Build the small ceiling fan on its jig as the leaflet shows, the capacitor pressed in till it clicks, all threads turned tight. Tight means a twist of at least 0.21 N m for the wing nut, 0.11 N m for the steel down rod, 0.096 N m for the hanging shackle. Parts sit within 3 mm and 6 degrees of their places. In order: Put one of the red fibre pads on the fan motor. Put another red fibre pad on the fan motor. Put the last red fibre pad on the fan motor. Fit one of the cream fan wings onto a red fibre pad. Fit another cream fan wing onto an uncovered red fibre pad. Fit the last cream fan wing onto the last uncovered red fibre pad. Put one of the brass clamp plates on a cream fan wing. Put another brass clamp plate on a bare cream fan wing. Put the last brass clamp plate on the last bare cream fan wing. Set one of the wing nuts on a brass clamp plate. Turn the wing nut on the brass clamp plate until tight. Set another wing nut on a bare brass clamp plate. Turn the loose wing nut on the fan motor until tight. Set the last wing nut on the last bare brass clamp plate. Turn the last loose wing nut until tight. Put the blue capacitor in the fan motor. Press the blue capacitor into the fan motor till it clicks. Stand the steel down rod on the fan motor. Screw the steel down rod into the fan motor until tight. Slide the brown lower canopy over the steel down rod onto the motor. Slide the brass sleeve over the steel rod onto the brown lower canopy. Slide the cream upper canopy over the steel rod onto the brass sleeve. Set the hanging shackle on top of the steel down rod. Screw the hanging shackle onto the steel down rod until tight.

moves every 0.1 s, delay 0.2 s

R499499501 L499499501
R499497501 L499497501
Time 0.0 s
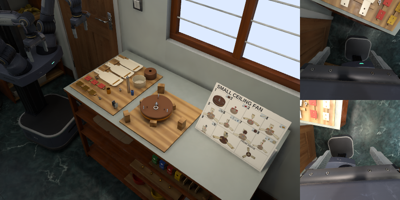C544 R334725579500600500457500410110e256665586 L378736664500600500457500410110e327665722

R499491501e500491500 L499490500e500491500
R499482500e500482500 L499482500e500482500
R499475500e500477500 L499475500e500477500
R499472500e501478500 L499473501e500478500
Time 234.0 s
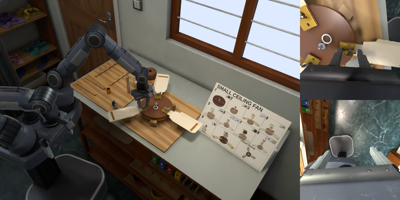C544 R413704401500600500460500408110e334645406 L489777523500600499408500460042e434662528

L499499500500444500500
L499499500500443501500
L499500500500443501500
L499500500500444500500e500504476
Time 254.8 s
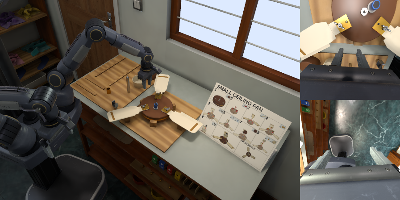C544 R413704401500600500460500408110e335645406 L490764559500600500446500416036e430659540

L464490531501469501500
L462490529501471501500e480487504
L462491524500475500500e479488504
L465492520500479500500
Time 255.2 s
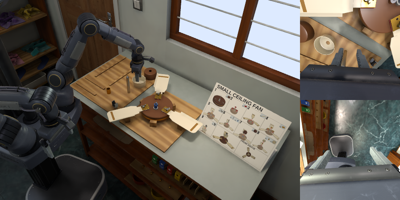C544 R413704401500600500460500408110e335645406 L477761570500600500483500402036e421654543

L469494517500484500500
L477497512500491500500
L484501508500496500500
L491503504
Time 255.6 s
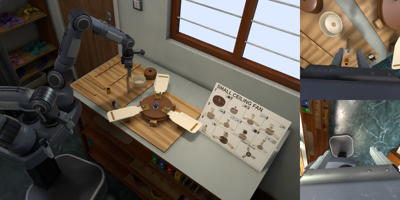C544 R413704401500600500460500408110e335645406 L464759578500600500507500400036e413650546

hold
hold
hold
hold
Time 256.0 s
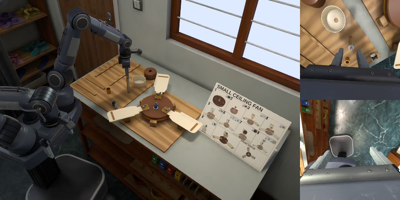C544 R413704401500600500460500408110e335645406 L463759578500600500507500400036e413650546

L499500500500499500500
L499501500
hold
L499500500
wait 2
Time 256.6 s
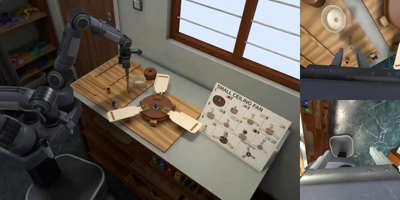C544 R413704401500600500460500408110e335645406 L463760578500600500508500400036e413650546

L499505499
L499512499
L499521498500501500500
L500526498
L499527498
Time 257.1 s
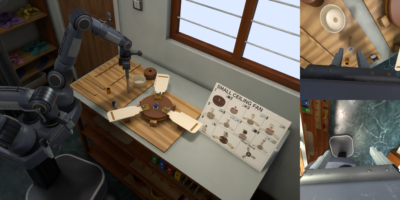C544 R413704401500600500460500408110e335645406 L463765578500600500507500400036e417652546

L499523499
L499516500
L499511500500500500464
L499505500
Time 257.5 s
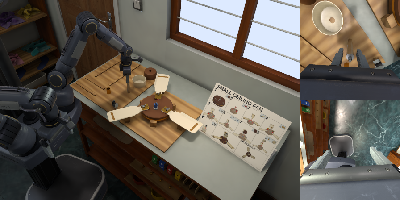C544 R413704401500600500460500408110e335645406 L463775578500600500507500400036e424656546

L499502499
L499500500
hold
hold
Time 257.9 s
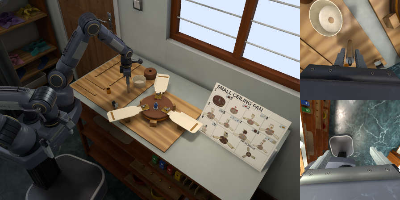C544 R413704401500600500460500408110e335645406 L463777577500600500507500400018e425657547

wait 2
L499491500
L499482500
L501470497
L506463492500498500500
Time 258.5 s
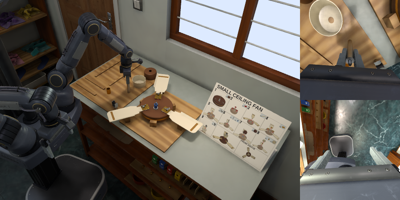C544 R413704401500600500460500408110e335645406 L463773578500600500507500400018e423655546

L518465480500488500500
L528473469500478500500
L531483466500471500500
L528488469500467499500e514504472
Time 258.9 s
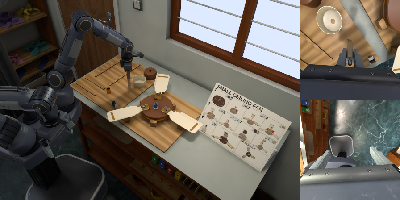C544 R413704401500600500460500408110e335645406 L468761572500600500519500402018e418651541

L525491472500465499500e514506471
L524492473500464499500e514507472
L522493475500465500500e513508475
L521493476500465500500
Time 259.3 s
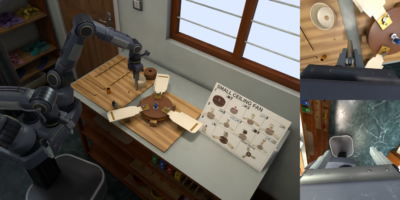C544 R413704401500600500460500408110e335645406 L482756558500600500567500425018e423653530

L522493476500465500500
L522493476500466499500
L523493474500465499500
L523493474500466500500
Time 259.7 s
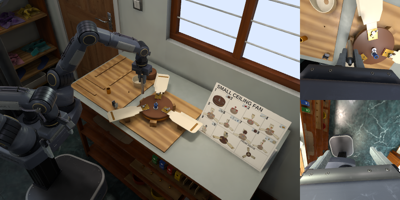C544 R413704401500600500460500408110e334645406 L490754549500600500592500461018e428657519

L524493473500468500500
L523494475500472499500
L521494477500478499500
L519496479500482499500
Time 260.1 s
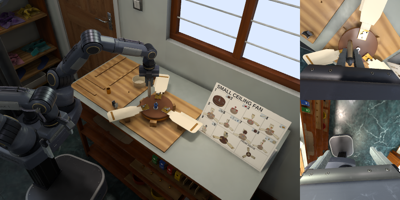C544 R413704401500600500460500408110e334645406 L501751536500600500599500511018e433663510

L513499485500490500500
L508501491500496500500
L503501496500499500500
hold
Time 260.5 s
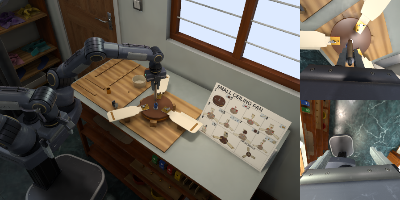C544 R413704401500600500460500408110e334645406 L507751530500600500596500528018e437668506

hold
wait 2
L499500501
L499502501499500500500
L499504501
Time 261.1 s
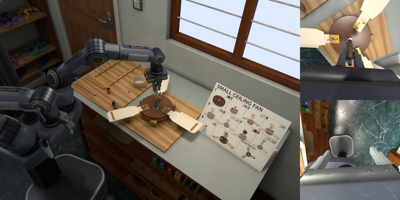C544 R413704401500600500460500408110e334645406 L508751529500600500596500528018e437669506

L499505501
L499505501
L498505501
L499505500
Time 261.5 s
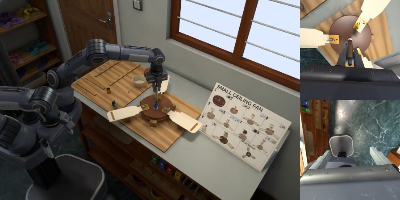C544 R413704401500600500460500408110e334645406 L508754529500600499596500528018e438669506

L499504500
L499504500
L499502500
L499502500
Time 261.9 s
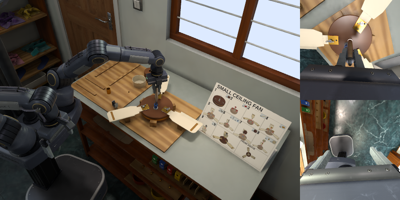C544 R413704401500600500460500408110e334645406 L508756529500600499596500528018e438670506

hold
hold
L499502500500522500500e500500503
L499502500500545499500
L499502500500556499500
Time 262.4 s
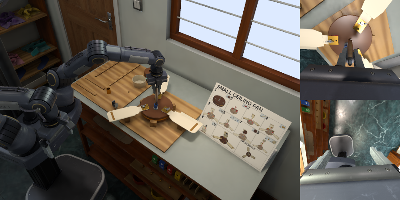C544 R413704401500600500460500408110e335645406 L508756529500600499598500519018e438670507

L499502500500557500500
L499502500500557500500
L499502500500556499500e500495514
L499502500500557499500
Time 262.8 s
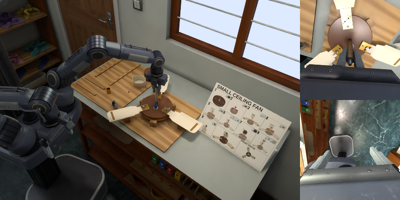C544 R413704401500600500460500408110e335645406 L508756529500600500582500442018e438667513

L499502500500557499500
L499502500500556499500
L499502500500557499500
L499502500500556499500
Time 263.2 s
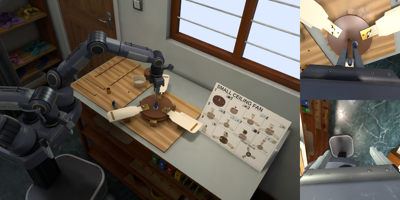C544 R413704401500600500460500408110e335645406 L508756529500600500514500401018e437665520

L499502500499556499500e500499513
L499502501499557499500
L499502501500557499500
L499502501500557499500
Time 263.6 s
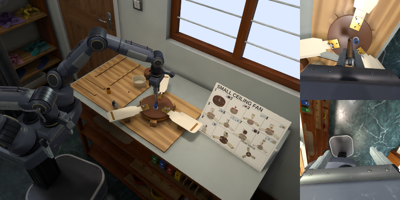C544 R413704401500600500460500408110e335645406 L508756529500600500431500427018e437664525

L499502501499557499500
L499502501499556499500
L499502501500554499510
L499502501500536500509
